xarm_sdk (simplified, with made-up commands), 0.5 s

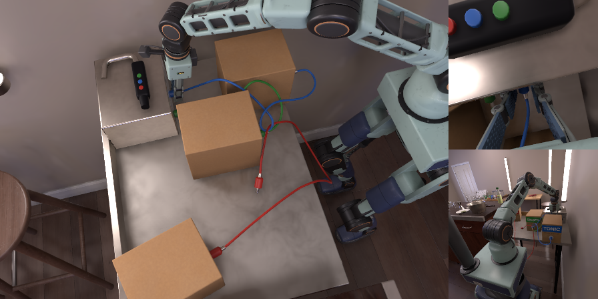R 654 -256 923, 15 -5 -99, -2 -100 5, 29. Base. Camera 638 401 1853, -7 -42 -90, -97 25 -4
arm.set_servo_cartesian([654.3, -255.7, 922.7, 177.1, -8.6, -0.6])
arm.set_gripper_position(180)
base.move(0.0, 0.0, 0.0)

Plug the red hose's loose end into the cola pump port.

arm.set_servo_cartesian([638.9, -240.3, 1019.5, 178.6, -6.4, 6.6])
base.move(0.2, 0.0, 0.0)
